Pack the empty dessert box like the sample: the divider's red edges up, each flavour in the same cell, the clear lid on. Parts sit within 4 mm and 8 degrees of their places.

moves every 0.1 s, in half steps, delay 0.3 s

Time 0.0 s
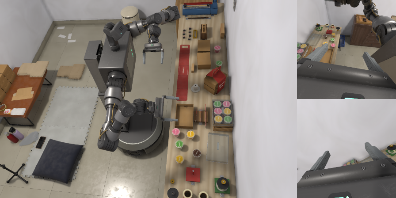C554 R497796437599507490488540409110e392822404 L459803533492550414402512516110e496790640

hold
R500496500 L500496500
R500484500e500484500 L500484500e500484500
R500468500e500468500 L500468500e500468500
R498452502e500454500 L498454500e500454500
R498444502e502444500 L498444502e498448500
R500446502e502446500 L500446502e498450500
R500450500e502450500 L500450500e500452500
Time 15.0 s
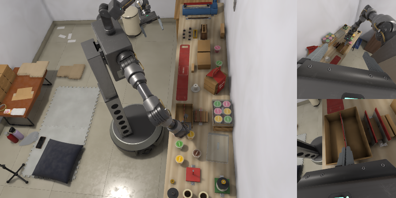C554 R505904477508571570599499490008e469794428 L465773572533550420406512468110e448760684

hold
hold
hold
hold
R500484500
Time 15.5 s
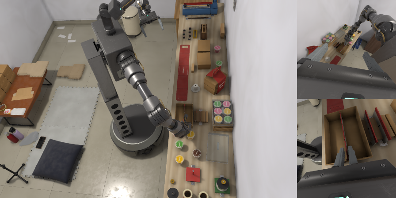C554 R505904477508571570599499490013e469795428 L465773572533550420406512468110e448760684

R500466500500500500503
R510440502502500500500
R524428505504500500505
R561438514510502500500
R593464520516502499503
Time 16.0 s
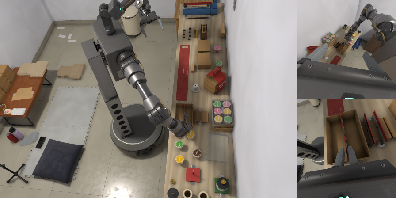C554 R505898477508570571599499490015e468789428 L465773572533550420406512468110e448760684

R613498523518502499500
R617518521520500499500e546592538
R599526520516500499500e548588544
R575520517510500498500e542564540
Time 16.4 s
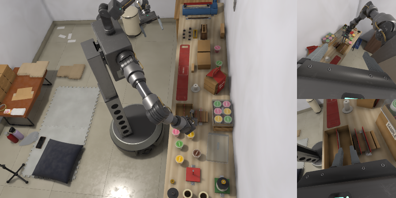C554 R521890480509564576599500489021e470793429 L465773572533550420406512468110e448760684

R538512510504502498500e521534523
hold
hold
R498500498500500500500
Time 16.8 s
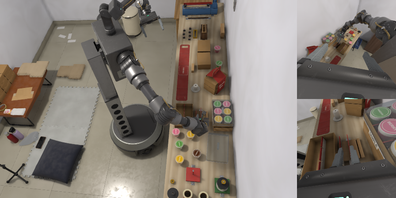C554 R536894484509557581599500489021e478806436 L466773572533550420406511468110e448760684

hold
hold
hold
hold
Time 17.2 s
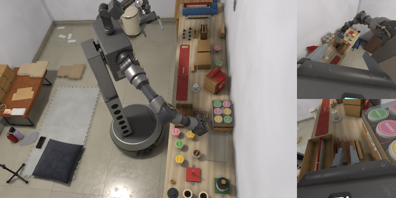C554 R536894483509557582599500488021e478806437 L465773572533550420406512468110e448760684

hold
hold
hold
R500510506
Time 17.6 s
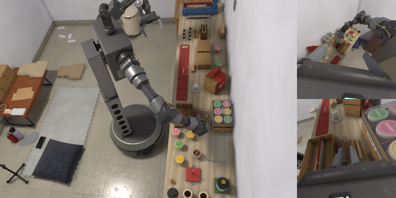C554 R536894484509557581599500488021e478806437 L465773572533550420406512468110e448760684

R501518514
R499528516
R500530512
R500532508
R500528502
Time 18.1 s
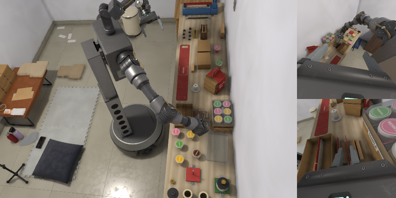C554 R536897485509557581599500488021e479809438 L465773572533550420406512468110e448760684

R498520500
hold
hold
R500498502500500500478
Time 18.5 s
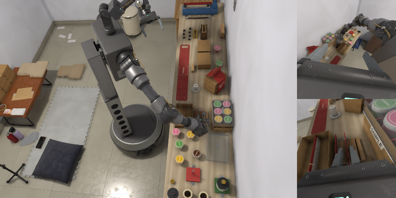C554 R536903486509557582599500488021e480813440 L465773572533550420406512468110e448760684

hold
hold
hold
hold
R498500500
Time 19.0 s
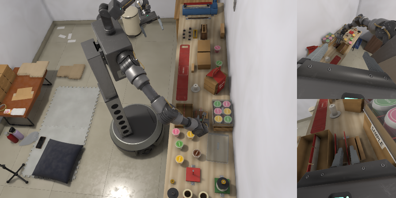C554 R536903486509557582599500488013e480813440 L465773572533550420406512468110e448760684

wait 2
R498486500
R498470498
R496454492500508500500
R493450486498520500500
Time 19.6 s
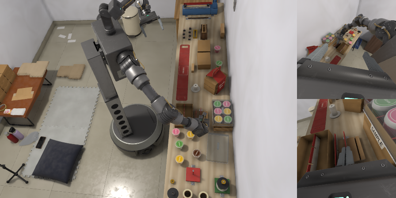C554 R536903486509557581599500488001e480813440 L465773572533550420406511468110e448760684

R487456479500530500500
R481470475500538500500
R475482479500540500500
R472488489500542500500
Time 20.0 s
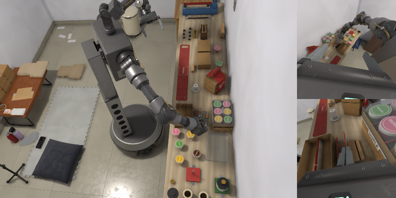C554 R536894485516558580598500480001e474804433 L465773572533550420406511468110e448760684

R470490497502542500500
R468492501502542500500
R470494503500542498500
R470496503500542498500
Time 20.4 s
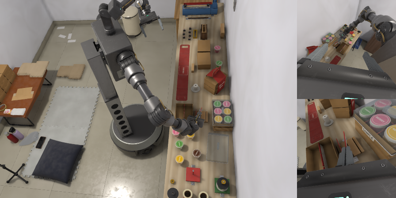C554 R531891481537558573589500455001e468794428 L465773572533550420406511468110e448760684

R470498503500542500500
R470496503500540500500
R470498505500542500500
R470496505500542500500
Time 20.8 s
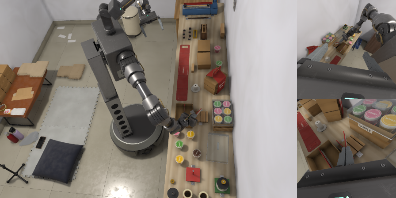C554 R526890481554558561575500434001e467791427 L465773572533550420406511468110e448760684

R468498505500542500500
R470496505500540498500
R468500505500540498500
R468498505500542498500
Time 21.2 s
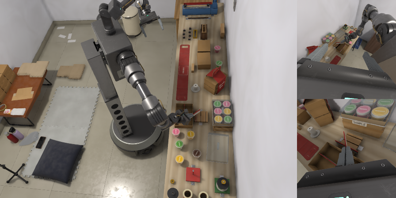C554 R519889482570558542551500414001e466793427 L465773572533550420406511468110e448760684

R464500505500542500500
R462502506500542500500
R460506508500540500500
R460510510500538500500e431620523
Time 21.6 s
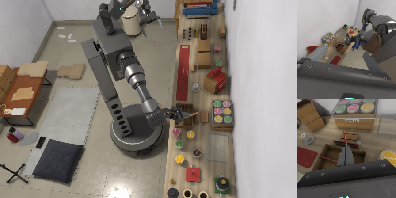C554 R513889483579557521525500403001e462805428 L465773572533550420406511468110e448760684

R466516505500532500500e409612524
R472524501498524498500e405592522
R484518499498514498500e433558517
hold
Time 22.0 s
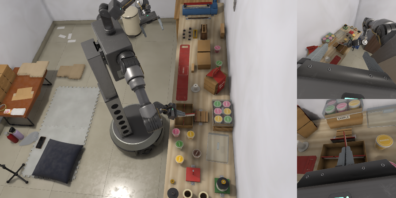C554 R505890484581558500499500400001e451826431 L465773572533550420406511468110e448760684

R500502500
hold
hold
hold
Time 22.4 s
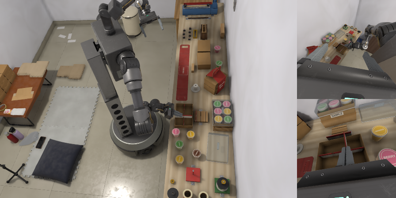C554 R502893484581558492491500400001e442833433 L465773572533550420406512468110e448760684

hold
hold
R502500500502502500500
R502502500502504502500e492504500
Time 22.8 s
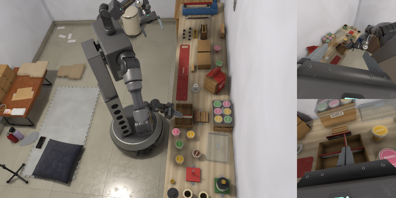C554 R502893484581558492491500400001e442833433 L465773572533550420406512468110e448760684

R502504500502504508500e494496496
R500506500502502510500
R504506500e502490494
R506506500e494498496
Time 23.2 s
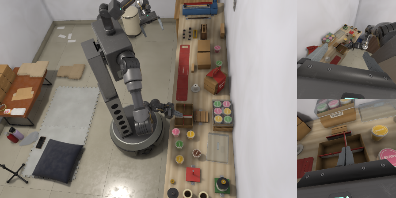C554 R502893484581558491489501401001e441833433 L465773572533550420406511468110e448760684

R504506500500500496500e482508503
R498508500498498492500e476516507
R494510500498498490500e472520509
R496510500e480514507
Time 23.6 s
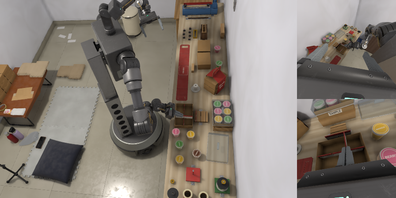C554 R503895484578561491488501401001e440833433 L465773572533550420406511468110e448760684

R498510500e486508505
R500514500
R500514500
R500512500
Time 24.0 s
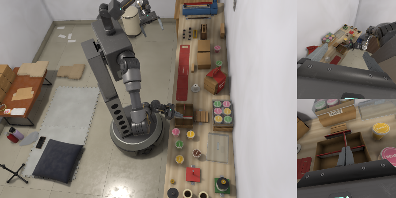C554 R503896484581557491489501401001e436835434 L465773572533550420406512468110e448760684

R498512500e488508504
R498512502e486508505
R498512500e488506504
R500512500
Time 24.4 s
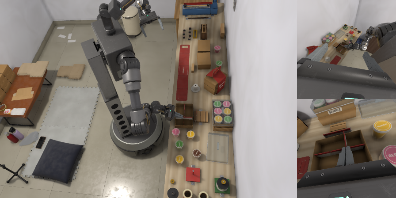C554 R503899484581557492489500401001e435836434 L465773572533550420406511468110e448760684

R500512500
R500512502
R500512500
hold
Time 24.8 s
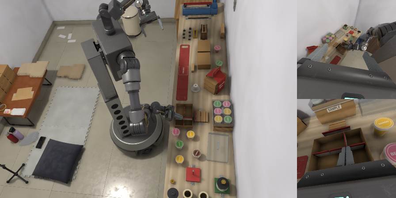C554 R502901484581557491489500401001e434837435 L465773572533550420406512468110e448760684

hold
hold
hold
R500500500
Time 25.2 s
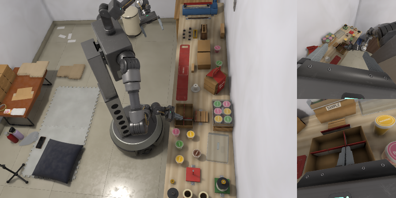C554 R503903484582557492489501401001e434838435 L465773572533550420406512468110e448760684

R500500502500500500513
R500498502
hold
hold
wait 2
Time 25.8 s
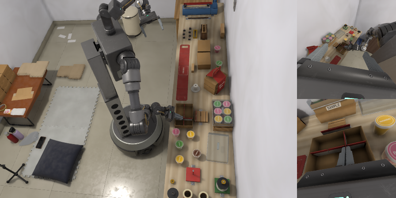C554 R503903484581557492489501401013e434838436 L465773572533550420406512468110e448760684

R500486500e488498496
R502472500500498500500e484490491
R510466500500488500500
R522470499500476500500
R528480501500468500500
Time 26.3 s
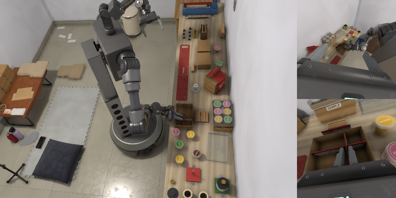C554 R503902484582557492489501401014e433838435 L465773572533550420406512468110e448760684

R530490501500462500503
R526494503498460502500
R524496503498458502500
R522496503500460502500
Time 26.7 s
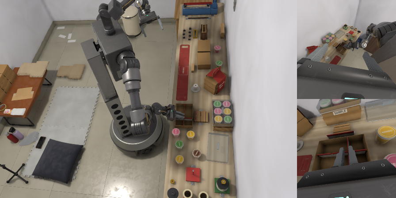C554 R507896484582557505505501400014e443823428 L465773572533550420406512468110e448760684

R522496501500458502500
R520496501498458502500
R520498503498458500500
R518498503500460500500
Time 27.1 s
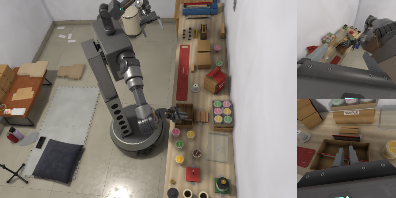C554 R512896485577558526532500405017e455807425 L465773572533550420406512468110e448760684

R518498501500460502503
R518498501498460502500
R518498501498460502500
R518498501498460500500
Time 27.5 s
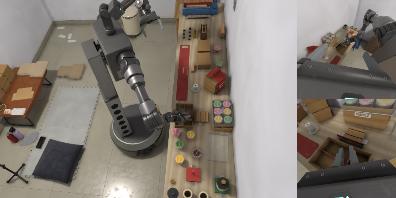C554 R516895486567558546557500418017e462798426 L465773572533550420406512468110e448760684

R518498499500460500500
R518498499500460500500
R518498499498460502500
R518498499498458502500
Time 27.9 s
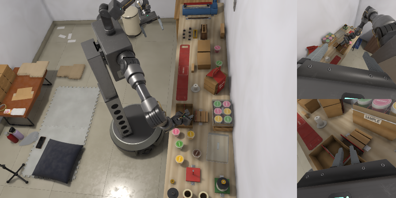C554 R519895486551559562577499437020e465795427 L465773572533550420406512468110e448760684

R520498497498458502500
R520498495498460502500
R520498495498462500500
R518498497500466500500
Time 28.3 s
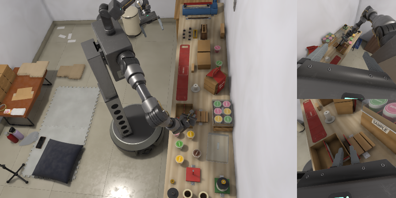C554 R523895486532560573592499460020e466798428 L465773572533550420406512468110e448760684

R516498497500474502500
R510498500500484502500
hold
hold
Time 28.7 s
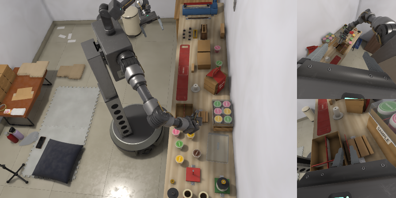C554 R527894485514560579599499484020e469805431 L465773572533550420406512468110e448760684

hold
hold
hold
hold
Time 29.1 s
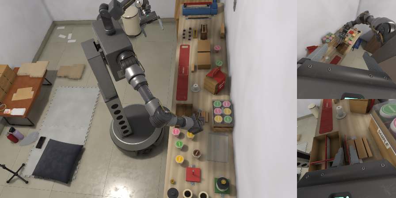C554 R528894485509561579599500488020e470806432 L465773572533550420406512468110e448760684

R500508506498500500495
R499516514498500500492
R499526516
R500530512498500500500
R502532508
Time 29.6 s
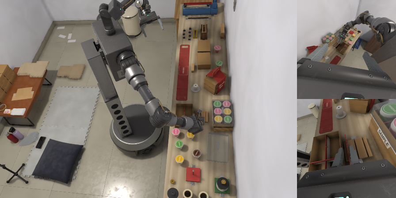C554 R528895485509561579599500488013e471807432 L465773572533550420406512468110e448760684

R500530502
R500518502
hold
hold
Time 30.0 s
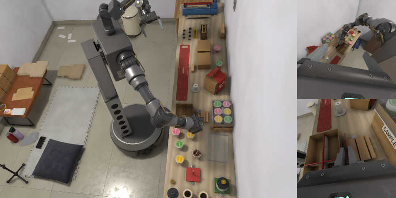C554 R528901488509562578599500489012e472812434 L465773572533550420406511468110e448760684

R498500500500500500488
hold
R500500500
hold
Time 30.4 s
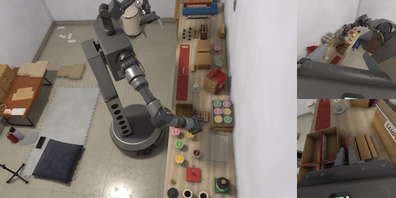C554 R528903488509562578599500488012e472813435 L465773572533550420406512468110e448760684

hold
hold
hold
Re494514502
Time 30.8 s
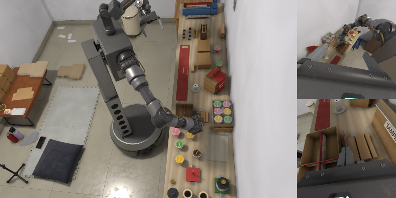C554 R528903488509562578599500488001e472813435 L465773572533550420406511468110e448760684

Re488522502
Re486528505
Re488528506
Re490530508
Re490532510
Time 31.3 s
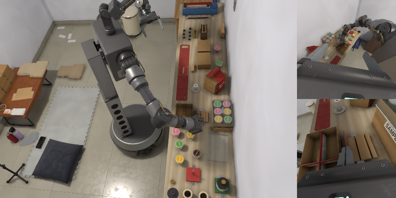C554 R528903488509562578599500488001e470816435 L465773572533550420406511468110e448760684

R498494500
R498480500
R500464498500504500500
R502450500500512500500e473458467
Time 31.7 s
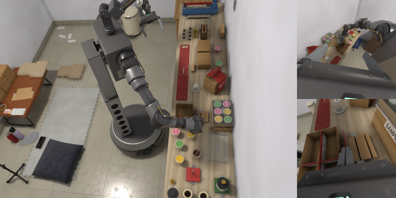C554 R528903488509562578599500488001e468822437 L465773572533550420406511468110e448760684

R502448504500522500500
R496458512500532500500
R491472514500538500500
R485484517502542500500
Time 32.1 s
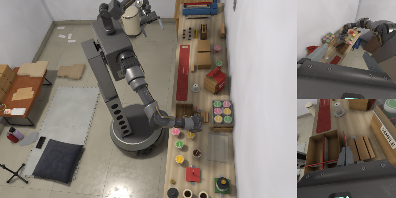C554 R528896487513562577599500483001e463815431 L465773572533550420406511468110e448760684

R481490515502542500500e409528486
R479494515500542500500
R479496513500542500500
R479496513500542500500
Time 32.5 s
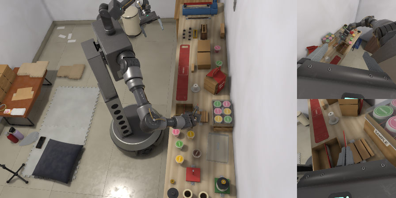C554 R526891490532562572591500459001e448816426 L465773572533550420406511468110e448760684

R478496511500542500500
R478496511500542500500
R478496511500542500500
R478498511500540500500
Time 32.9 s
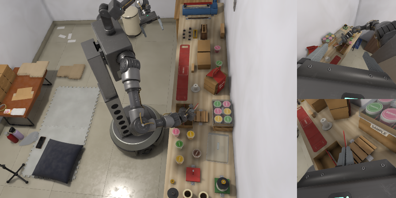C554 R522890492551562560576501435001e433823427 L465773572533550420406511468110e448760684

R478498511500540498500
R476498511500542498500
R476498511500542500500
R474498511500542500500
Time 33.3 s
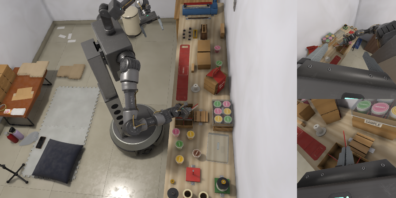C554 R518889494565563543555500417001e420831431 L465773572533550420406511468110e448760684

R474500511500540500500
R472502511500540500500
R472504511500542500500
R471506513500542498500
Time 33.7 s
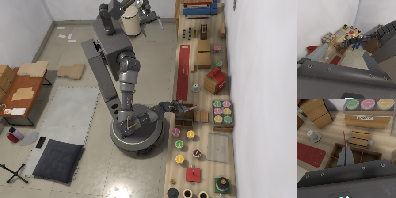C554 R513889496575562523529500404001e407844443 L465773572533550420406512468110e448760684

R471510513500538500500
R474520511498530500500
R482522507498520500500
R490516502e479514583
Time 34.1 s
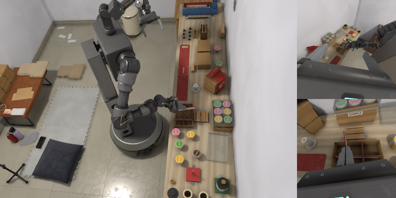C554 R507890498578562502502501400001e390862474 L465773572533550420406512468110e448760684

R498506498500504500500e493504532
hold
hold
R500500500
